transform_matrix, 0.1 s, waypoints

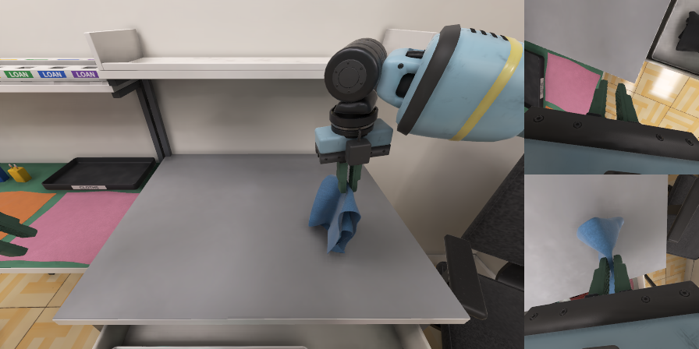R 571 -167 279, 0 -17 -98, -1 -98 17, 9. L 428 334 297, 34 -8 -94, -94 -7 -33, 15. Base. Head 0 36. Camera 243 0 542, 81 0 -59, 0 -100 0
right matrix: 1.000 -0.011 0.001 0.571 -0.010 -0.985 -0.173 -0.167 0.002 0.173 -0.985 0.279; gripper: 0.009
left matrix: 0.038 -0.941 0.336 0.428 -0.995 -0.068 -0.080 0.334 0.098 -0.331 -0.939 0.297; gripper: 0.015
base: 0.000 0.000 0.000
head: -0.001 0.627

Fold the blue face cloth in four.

right matrix: 1.000 -0.011 -0.002 0.551 -0.011 -0.985 -0.173 -0.182 0.000 0.173 -0.985 0.290; gripper: 0.006
left matrix: 0.045 -0.941 0.336 0.428 -0.994 -0.076 -0.080 0.334 0.101 -0.331 -0.938 0.297
head: -0.002 0.630
